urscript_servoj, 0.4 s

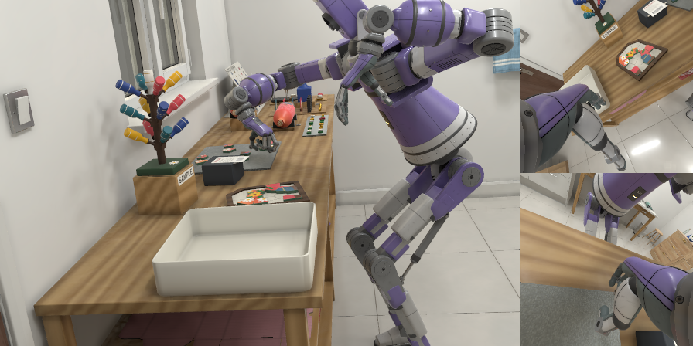R joints 106 60 -83 99 111 -89 -102, 424 -244 50, 8 -6 -100, -74 66 -9, 27, tips 16 18 106, 16 76 108, 6 43 74, -10 40 66. L joints 101 134 -43 134 116 -79 -4, 231 412 285, -27 18 -95, -94 17 30, 96, tips 15 12 123, 21 -106 124, 4 -106 125, -12 -107 122. Torso joints 319. Base. Camera 669 1820 560, -10 -96 -27, -99 14 -11
servoj([1.8525, 1.0503, -1.4516, 1.7320, 1.9437, -1.5463, -1.7722]) # right
rq_move(184) # right
set_thumb([0.016, 0.018, 0.106]) # right
set_index([0.016, 0.076, 0.108]) # right
set_middle([0.006, 0.043, 0.074]) # right
set_ring([-0.010, 0.040, 0.066]) # right
servoj([1.7587, 2.3331, -0.7509, 2.3432, 2.0280, -1.3871, -0.0648]) # left
rq_move(0) # left
set_thumb([0.015, 0.012, 0.123]) # left
set_index([0.021, -0.106, 0.124]) # left
set_middle([0.004, -0.106, 0.125]) # left
set_ring([-0.012, -0.107, 0.122]) # left
set_torso([0.319])
set_base([0.000, 0.000, 0.0000])

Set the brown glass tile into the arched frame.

servoj([1.8581, 1.0296, -1.4399, 1.3365, 1.8454, -1.7952, -2.3236]) # right
set_index([0.017, 0.077, 0.108]) # right
set_ring([-0.010, 0.041, 0.066]) # right
set_base([0.000, 0.000, -0.0001])
